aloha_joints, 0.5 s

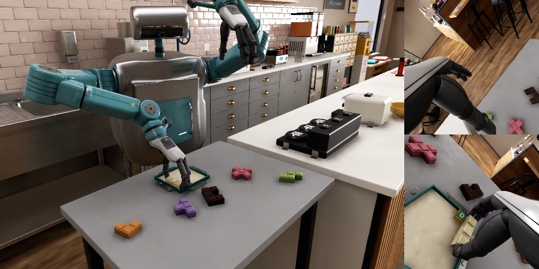R joints 115 42 -121 129 45 -60 89, 457 -131 28, 1 0 -100, 97 26 0, 67, tips 16 5 125, 21 87 125, 4 87 125. L joints 118 7 -55 74 62 -115 56, 524 36 387, 0 0 -100, -100 0 0, 96, tips 15 12 123, 21 -106 124, 4 -106 125. Torso joints 282. Camera 1190 -451 470, -81 46 -35, 50 86 -2
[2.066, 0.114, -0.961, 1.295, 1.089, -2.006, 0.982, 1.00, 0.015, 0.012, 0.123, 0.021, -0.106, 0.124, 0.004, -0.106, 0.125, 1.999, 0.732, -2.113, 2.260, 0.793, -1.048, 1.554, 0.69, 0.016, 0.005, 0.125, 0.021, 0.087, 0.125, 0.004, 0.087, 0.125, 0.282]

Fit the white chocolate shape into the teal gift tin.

[2.066, 0.114, -0.961, 1.295, 1.089, -2.006, 0.982, 1.00, 0.015, 0.012, 0.123, 0.021, -0.106, 0.124, 0.004, -0.106, 0.125, 1.999, 0.732, -2.113, 2.260, 0.793, -1.048, 1.554, 0.81, 0.015, 0.000, 0.124, 0.021, 0.093, 0.125, 0.004, 0.092, 0.126, 0.282]
